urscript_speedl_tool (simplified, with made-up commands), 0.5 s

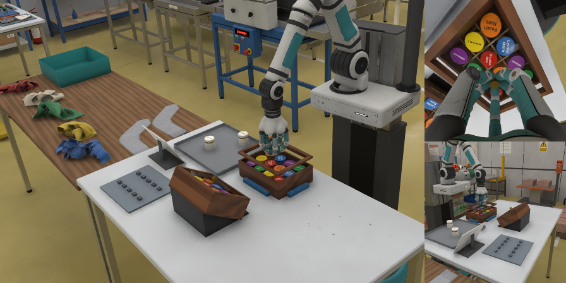R 141 919 1582, 0 100 1, 57 0 -82, 12, tips 0 -15 145, 13 -4 145, 8 11 145, -9 11 145, -14 -5 146. Base. Camera 1044, -5 48 88, 99 10 0

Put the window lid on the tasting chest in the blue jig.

speedl(in_tool([-0.004, 0.004, 0.031, -0.05, -0.10, -0.03]), a=5)
rq_move(255)
set_thumb([0.000, 0.000, 0.000])
set_index([0.000, 0.000, 0.000])
set_middle([0.000, 0.000, 0.000])
set_ring([0.000, 0.000, 0.000])
set_little([0.000, 0.000, 0.000])
set_base([0.000, 0.000, 0.000])
